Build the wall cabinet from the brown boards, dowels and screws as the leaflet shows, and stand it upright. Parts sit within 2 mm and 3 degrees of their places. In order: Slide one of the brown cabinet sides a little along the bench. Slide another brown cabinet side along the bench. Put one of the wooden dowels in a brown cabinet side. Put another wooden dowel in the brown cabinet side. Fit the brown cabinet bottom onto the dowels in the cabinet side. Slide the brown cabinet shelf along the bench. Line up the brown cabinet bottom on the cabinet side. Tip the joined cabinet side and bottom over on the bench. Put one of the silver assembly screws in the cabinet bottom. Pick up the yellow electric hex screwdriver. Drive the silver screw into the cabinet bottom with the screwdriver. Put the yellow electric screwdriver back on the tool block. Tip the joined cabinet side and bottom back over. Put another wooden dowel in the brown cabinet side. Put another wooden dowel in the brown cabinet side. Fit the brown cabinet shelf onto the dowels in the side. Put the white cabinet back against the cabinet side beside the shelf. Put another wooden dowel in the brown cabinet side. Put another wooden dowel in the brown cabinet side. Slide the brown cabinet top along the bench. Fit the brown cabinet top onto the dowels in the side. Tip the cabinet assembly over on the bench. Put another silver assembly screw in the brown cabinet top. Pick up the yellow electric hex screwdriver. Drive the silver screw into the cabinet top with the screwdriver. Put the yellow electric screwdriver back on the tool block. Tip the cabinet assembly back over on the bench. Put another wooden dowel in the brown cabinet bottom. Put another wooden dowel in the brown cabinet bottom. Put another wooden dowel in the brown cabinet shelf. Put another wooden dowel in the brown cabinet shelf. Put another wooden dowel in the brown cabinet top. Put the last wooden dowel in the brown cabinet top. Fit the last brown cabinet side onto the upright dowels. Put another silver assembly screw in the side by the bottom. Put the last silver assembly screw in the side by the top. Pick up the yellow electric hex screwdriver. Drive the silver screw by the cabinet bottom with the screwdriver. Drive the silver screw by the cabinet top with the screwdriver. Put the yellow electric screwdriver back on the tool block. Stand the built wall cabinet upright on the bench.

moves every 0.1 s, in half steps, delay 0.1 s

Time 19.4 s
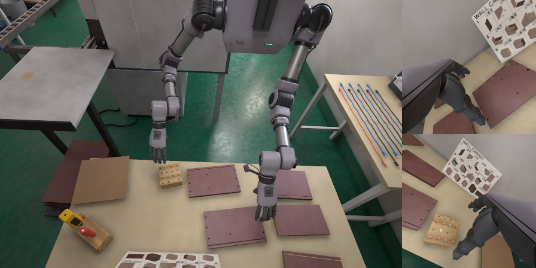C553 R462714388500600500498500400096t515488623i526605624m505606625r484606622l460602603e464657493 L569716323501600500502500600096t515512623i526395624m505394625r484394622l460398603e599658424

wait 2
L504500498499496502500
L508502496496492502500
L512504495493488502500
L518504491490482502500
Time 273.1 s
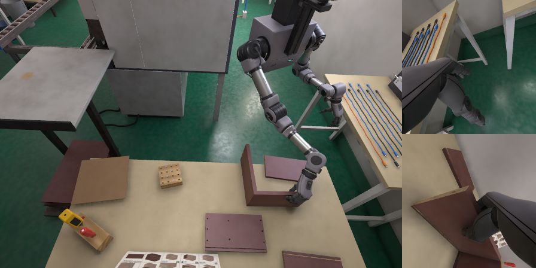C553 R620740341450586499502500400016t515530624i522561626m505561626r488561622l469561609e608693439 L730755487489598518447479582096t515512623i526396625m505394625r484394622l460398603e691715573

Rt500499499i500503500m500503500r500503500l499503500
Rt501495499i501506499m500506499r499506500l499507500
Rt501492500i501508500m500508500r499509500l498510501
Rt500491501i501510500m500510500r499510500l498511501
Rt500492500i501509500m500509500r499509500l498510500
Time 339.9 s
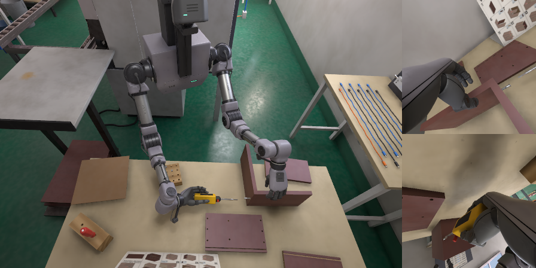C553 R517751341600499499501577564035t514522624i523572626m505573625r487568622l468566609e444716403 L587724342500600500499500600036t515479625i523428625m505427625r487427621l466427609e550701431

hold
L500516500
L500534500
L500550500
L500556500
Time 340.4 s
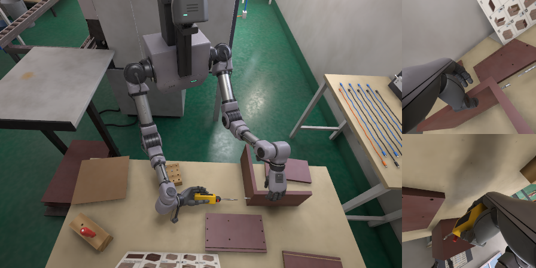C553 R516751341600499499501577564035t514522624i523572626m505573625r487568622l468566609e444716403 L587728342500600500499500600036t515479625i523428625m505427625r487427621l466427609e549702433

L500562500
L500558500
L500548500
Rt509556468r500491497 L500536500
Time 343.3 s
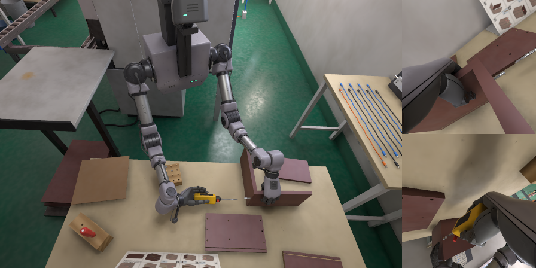C553 R517751341600499499501577564035t515522624i523572626m505573625r487568621l468566609e444716403 L587745343500600496500504600011t514465624i522439625m505439625r488439622l469439610e549707438

L498518509484500500500t511448461l499505499
L498520509486500501500l499505499
L496522507489498501500t511449462i497532483l499506499
L496522507l499506499
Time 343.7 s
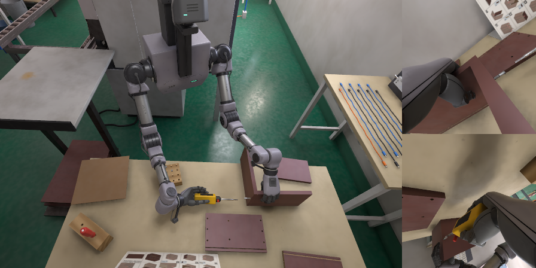C553 R517751340600499499501577564035t515522624i523572626m505573625r487568621l468566609e444716403 L587745343500599486501514599011t514465623i522439625m505439625r488438622l469437610e548711442

Ll499506499
Ll499506499
Ll499505499
Ll499505499
R500498503 Ll499505499
R510498503 Ll499505499
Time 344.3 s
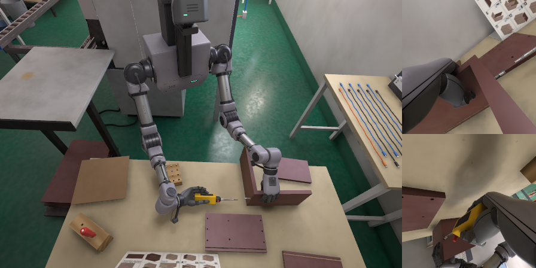C553 R517751340600499499501577564035t515522624i523572626m505573625r487568621l468566609e444716403 L587745343500599485501515599011t515465623i522439625m505439625r488438622l469437609e548712442

R519498505 Ll499505499
R528496508 Ll499505499
R529496506 Ll499504499
R525496505 Ll499504499
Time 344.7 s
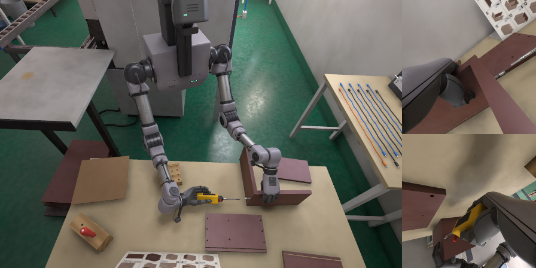C553 R521750341600499499501577564035t515522624i523572626m505573625r487568621l468566609e448715404 L587745343500599485501515599011t515465623i522439625m505439625r488438622l469437609e548712442

R513496503 Lt511449463l499504499
R507498504 Ll499504499
R507498501 Ll499503500
R504500501 Ll499503500
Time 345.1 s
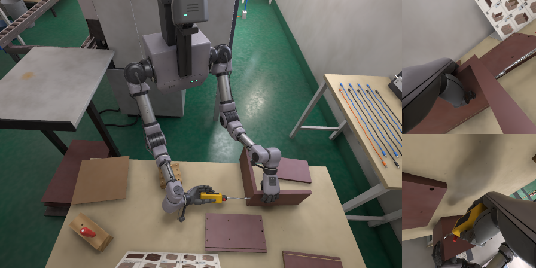C553 R525750342600499499501577564035t515522624i523572626m505573625r487568621l468566609e450714404 L587745343500599485500515599011t515465623i522439625m505439625r488438622l469437609e548712443

R504498501 Ll499503500
R506498502 Ll499504499
R506498502 Ll499504499
R509498502 Ll499504499
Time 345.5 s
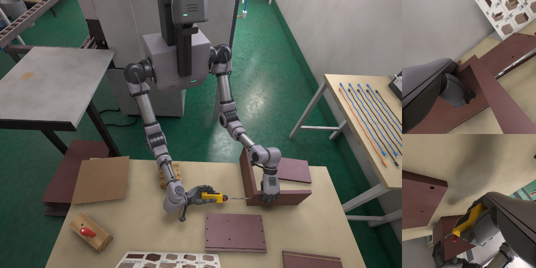C553 R525750342600499499501577564035t515522624i523572626m505573625r487568621l468566609e451714404 L587745343500599485500515599011t515465623i522439625m505439625r488438622l469437609e548712443

R510498503 Ll499503500
R510496503 Ll499503500
Ri497464484m500480493r500492498 Ll499503500
R512498502 Ll499504499
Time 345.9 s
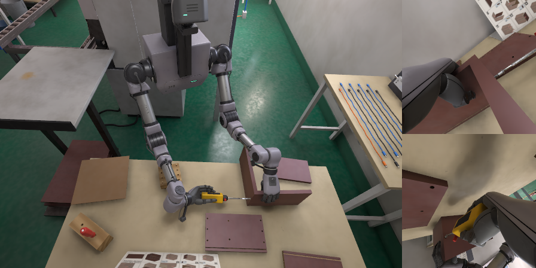C553 R526749342600499499501577564035t515522624i523572626m505573625r487568621l468566609e451714404 L587745343500599485500515599011t515464623i522439625m505439625r488438622l468437609e548712443

Ll499504499
Lr501510496l499504499
R507496504501500498500 Ll499503500
Ll499503500
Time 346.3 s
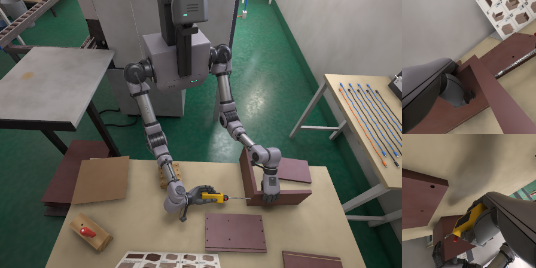C553 R526750342600499499501577564035t513522624i523571625m505573625r487568622l468566609e451714404 L587745343500599485500515599011t515464623i522439625m505439625r488438622l469437609e548712443

Ll499503500
Ll499504499
Lt511449464l499504499
Ll499504500
R509498502 L489522504l499503500
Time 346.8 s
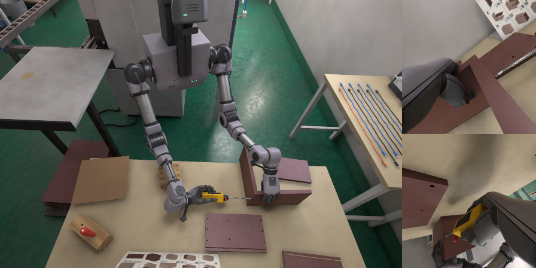C553 R526749342600499499501577564035t513522624i523571625m505573625r487568622l468566609e451714404 L587745343500599485500515599011t515465623i522439625m505439625r488438622l469437609e548712443

R512498502 L485522503l499503500
R513496503t511555468 L479522503t510448461r501508497
R515494504 L477524502
R515496504 L477524502
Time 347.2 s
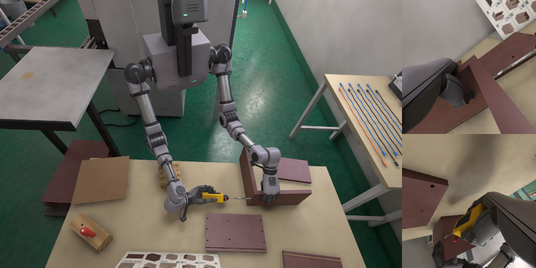C553 R526749342600499499501577564035t514522624i523571625m505573625r487568622l468566609e451714404 L587745343501599485500515599011t513465623i522439625m505439625r488438622l468437609e547712443

hold
R514496502
hold
hold
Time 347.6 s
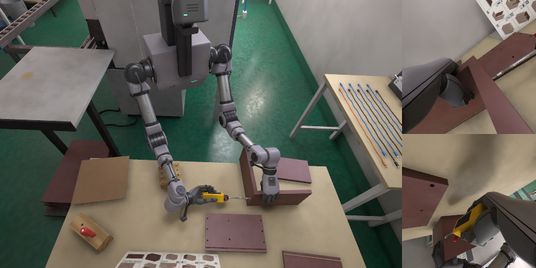C553 R527750342600499499501577564035t514522624i523571625m505573625r487568622l468566609e452714404 L587745343501599485499515599011t512465623i522439625m505439625r488438622l468436609e547712443

hold
R514496502
R516496503
hold
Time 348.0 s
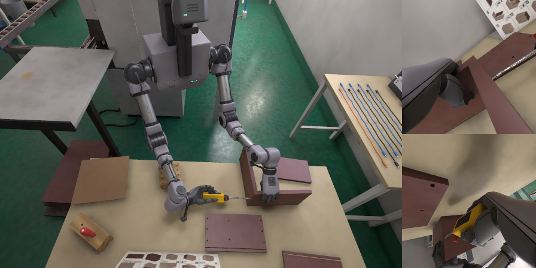C553 R527750342600499499501577564035t514522624i523571625m505573625r487568622l468566609e452714403 L587745343501599485499515599011t512465623i522439625m505439625r488438622l468436609e547712443

R517496504
hold
R517494504t509556466i497466486m500480493
R517494504
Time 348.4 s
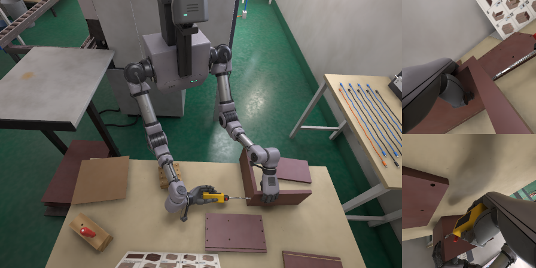C553 R527750342600499499501577563035t513522624i523571625m505573625r487568622l468566609e452714403 L587745343501599485499515599011t512465623i522439625m505439625r488438622l468436609e547712443

hold
R517494504
R520494504
hold
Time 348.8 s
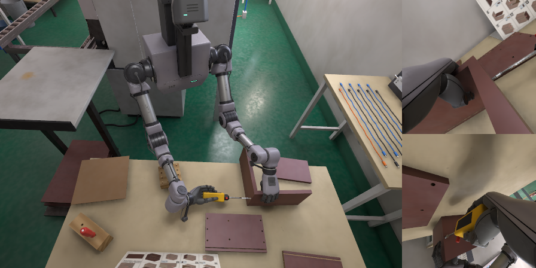C553 R528750342600500499500577563034t507523623i523571625m505575625r487570622l468566609e453713403 L587745343501599485499515599011t512465623i522439625m505439625r488438622l468436609e547712443

hold
hold
R519494505
hold
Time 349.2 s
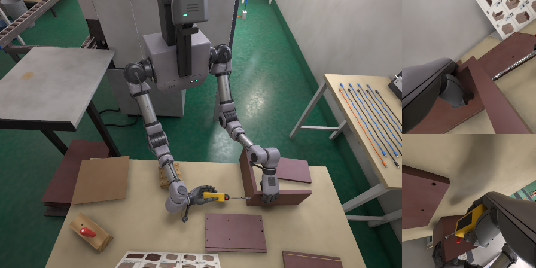C553 R528750342600500500500577563034t506523623i523570625m505575625r487570622l468566609e453713403 L586745343501599485499515599011t511465623i522439625m505439625r488438622l468436609e547712443

R519494505
R520494504
hold
R520494507
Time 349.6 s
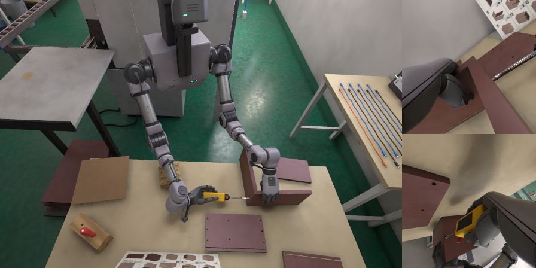C553 R528750342600500500500577563034t504523623i523570625m505575625r487570622l468566609e453713403 L586745343501599485499515599011t511465623i522439625m505439625r488438622l468436609e547712442

Rt518555468r501491497
R520494507
hold
hold
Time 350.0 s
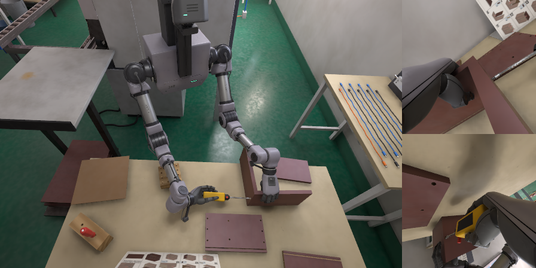C553 R528750342600500500500577563033t502524622i522569625m505575625r487572622l468566609e453713403 L586745343501599485499515599011t511465623i522439625m505439625r488438622l468436609e547712442

R520492504r501491498
hold
hold
hold
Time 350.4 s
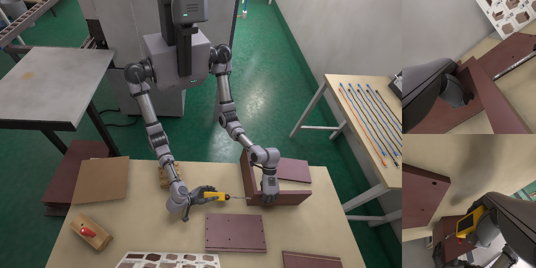C553 R528750342600500500500578563033t501523622i522568625m505575625r487571622l468566609e453713403 L586745343501599485499515599011t511465623i522439625m505439625r488438622l468436609e547712442

hold
hold
hold
hold
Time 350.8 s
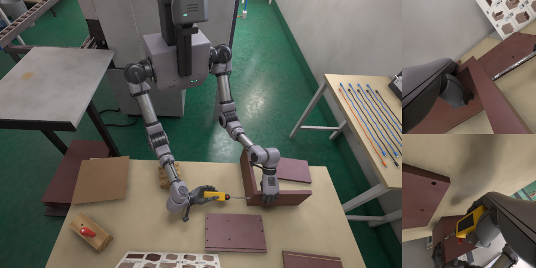C553 R529750342600500500500577563033t501523622i522568625m505575625r487572622l468566609e453713403 L586745343501599485500515599011t511465623i522439625m505439625r488438622l468436609e547712442

hold
R520496501504498495500
R521496500
R520496498502498494500
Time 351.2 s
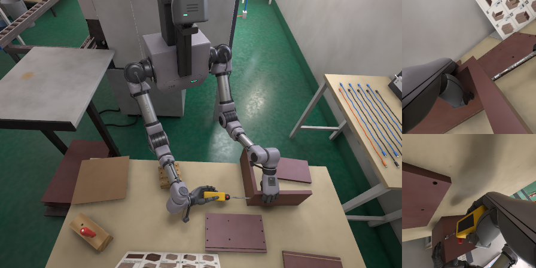C553 R529750341600500501499577563033t500523622i522568625m505575625r487572622l468566609e454712401 L586745343501599485500515599011t511465623i522439625m505439625r488438622l468436609e547712442

R521496500502498494500
R520494498504496495500
R520494498505496494500
R520494498
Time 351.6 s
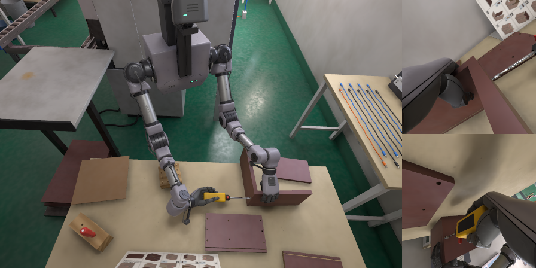C553 R529751340600498505498577563033t499524622i522568624m505575625r487572622l468566609e455708398 L586745343501599485499515599011t511465623i522439625m505439625r488438622l468436609e547712442

R520496498504498495500
R521496497502496494500
R521494497
R520494498504498495500
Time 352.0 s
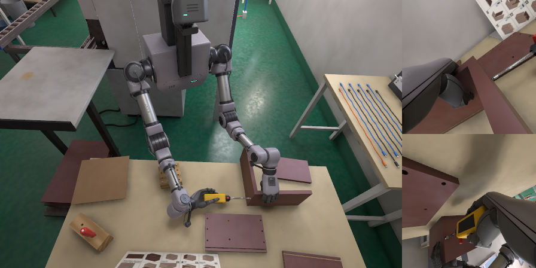C553 R530751339600497507498578563032t498524621i522567624m505575625r487572622l468566609e456704394 L586745343501599485499515599011t511465623i522439625m505439625r488438622l468436609e547712442

R518494500504498495500
R518492500
R519492505505500497500
R519492505
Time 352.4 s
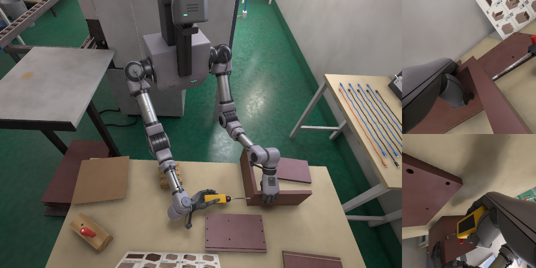C553 R530752338600497509497578563032t497524621i522567624m505575625r487572622l468566609e457701391 L586745343501599485499515599011t511465623i522439625m505439625r488438622l468436609e547712442

R519492505
R519492505
hold
R519490505t525555470i498472488r501491498
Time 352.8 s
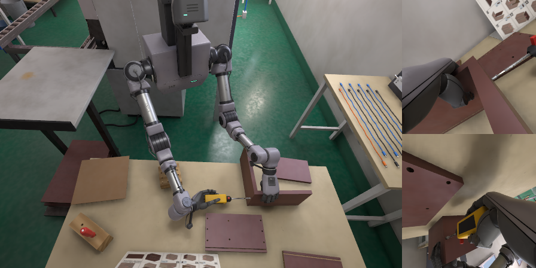C553 R531752338600497509497578563032t496524621i522566624m505575625r487572622l468566609e458700391 L586745343501599485499515599011t511465623i522439625m505439625r488438622l468436609e547712442

hold
R519490505
hold
R518490507
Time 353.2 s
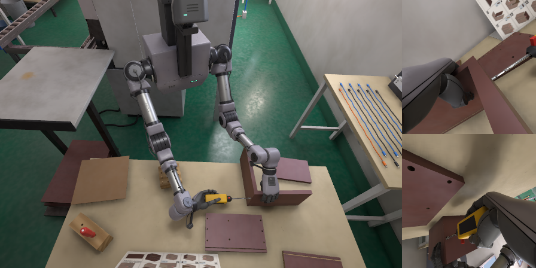C553 R532752338600498509496578562031t494524620i522565624m505576625r487573622l468566609e458700391 L586745343501599485500515599011t511465623i522439625m505439625r488438622l468436609e547712442

R519490508
R520490507
hold
hold
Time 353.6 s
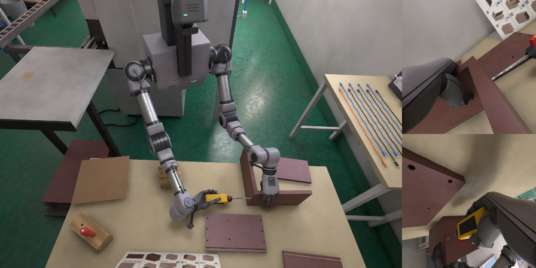C553 R532752338600498509496578562031t493525620i522565624m505576625r487573622l468566609e459699390 L586745343501599485499515599011t511465623i522439625m505439625r488438622l468436609e547712442

R519490508
R519488508
R519488508
R519490508
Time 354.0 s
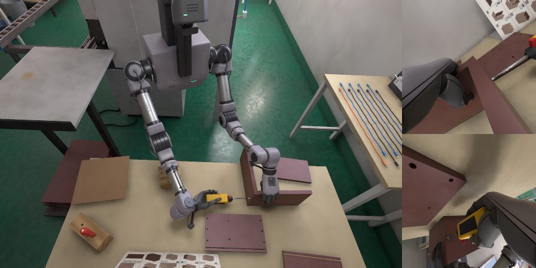C553 R533752338600498509496578562030t492525620i522565624m505576625r487573622l468566609e459699390 L586745343501599485499515599011t511465623i522439625m505439625r488438622l468436609e547712442

R519488508
R519488508
R519488508
R519488508
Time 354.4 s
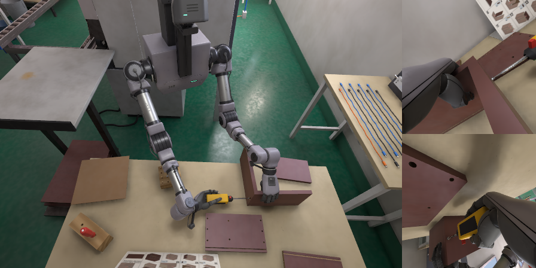C553 R533752338600498509496579562030t491525619i522564624m505576625r487573622l468566609e460698389 L586745343501599485499515599011t511465623i522439625m505439625r488438622l468436609e547712442

hold
R519486508
R519486508t529553472r501491498
hold
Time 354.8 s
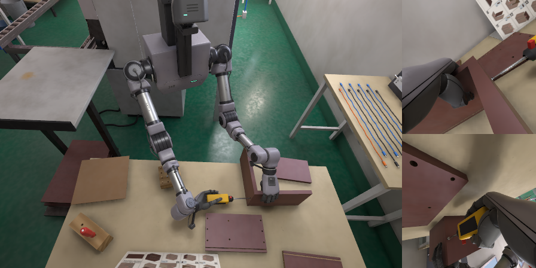C553 R534752338600498509496579561030t490525619i522564624m505576625r487574622l468566609e461696389 L586745343501599485499515599011t511465623i522439625m505439625r488438622l468436609e547712442

R519488511
hold
R519486511
R519486511
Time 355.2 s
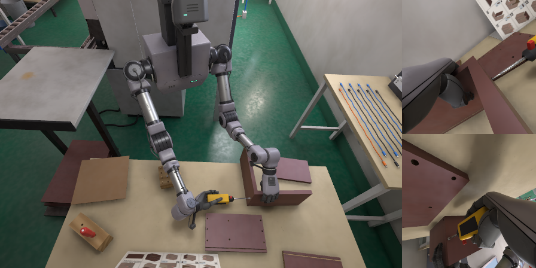C553 R534752338600499509496579561029t490526619i522564624m505576625r487574622l468566609e461696389 L586745343501599485499515599011t511465623i522439625m505439625r488438622l468436609e547712442

hold
R519486511
hold
R519484511
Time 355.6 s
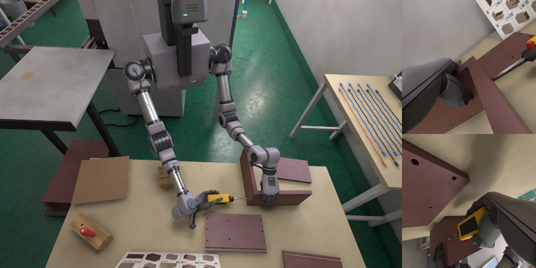C553 R535752337600498508496579561029t490526619i522564624m505576625r487574622l468566609e461694388 L586745343501599485499515599011t511465623i522439625m505439625r488438622l468436609e547712442

R521486512
R521486512
hold
hold
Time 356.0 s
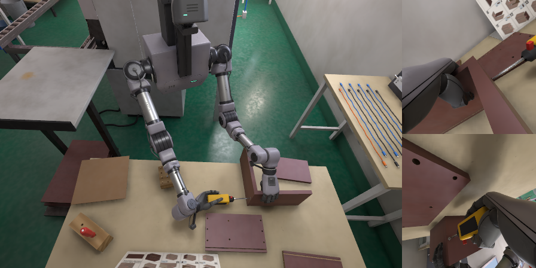C553 R535753337600498509496579561029t490526619i522564624m505576625r487574622l468566609e462693387 L586745343501599485499515599011t511465623i522439625m505439625r488438622l468436609e547712442

hold
R521484512
hold
hold
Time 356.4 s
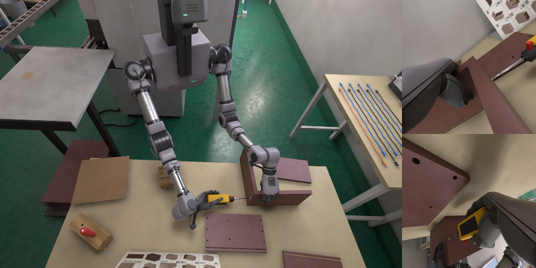C553 R535753337600499509496579561029t490526619i522564624m505577625r487574622l468566609e462693387 L586745343501599485499515599011t511465623i522439625m505439625r488438622l468436609e547712442

hold
hold
R521484512
hold
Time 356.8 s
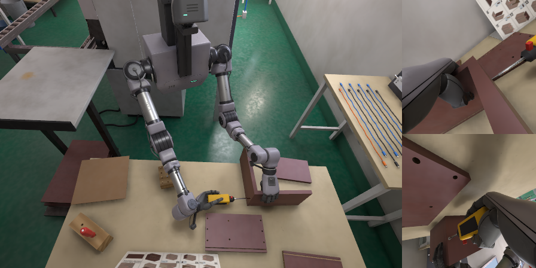C553 R535752337600499509496579561029t489526619i522563624m505577625r487574622l468566609e462692386 L586745343501599485499515599011t511465623i522439625m505439625r488438622l468436609e547712442

hold
R521486515
hold
hold
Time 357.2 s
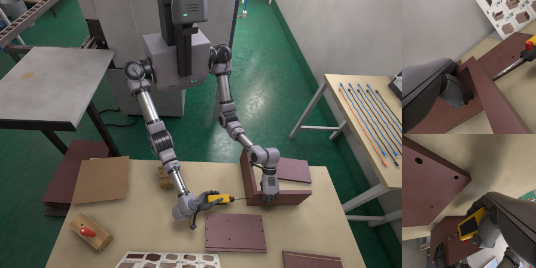C553 R535752337600499509496580560029t489526619i522563624m505577625r487574622l468566609e462692386 L586745343501599485499515599011t511465623i522439625m505439625r488438622l468436609e547712442

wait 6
R518486515
hold
R520486517
hold
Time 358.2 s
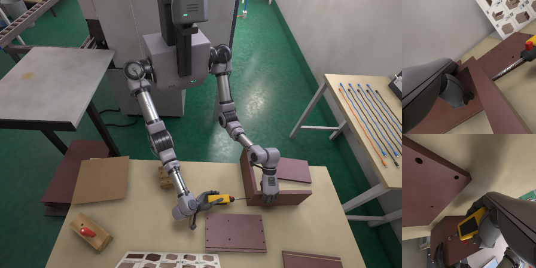C553 R535752337600499509496579561029t489525619i522563623m505577625r487573622l468566609e462691386 L586745343501599485499515599011t511465623i522439625m505439625r488438622l468436609e547712442

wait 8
R513486513 L486522504
R507488514e497508503 L491522505
R501490511e493508502 L496520505
R497494510e492504501 L499520507
R496492507504500493500e489522509
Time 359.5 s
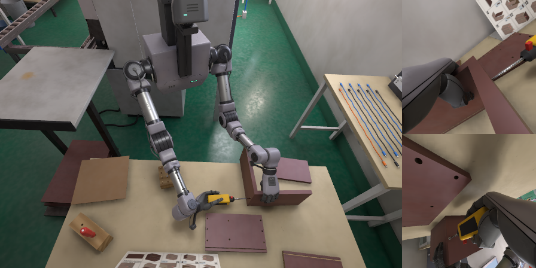C553 R535752337600498508496579561029t489526619i522563624m505577625r487573622l468566609e462693387 L587745343501599485500515599011t511465623i522439625m505438625r488438622l468436609e547712442

R495492509498500493500e485542527
R495490509492500494500e484546531
R495490503488500493500e488538527 Lt512448462
R497492500484498491500
